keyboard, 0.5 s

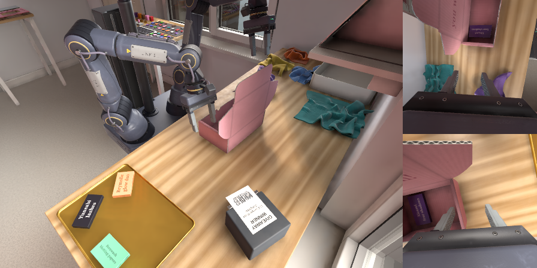R -6 493 579, 16 97 -21, -80 0 -60, 68. L 218 358 841, 12 92 -36, -68 34 65, 50. Base. Camera 606, -2 68 73, 100 3 0

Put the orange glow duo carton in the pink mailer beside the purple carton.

R> a98 f3 s61 e11
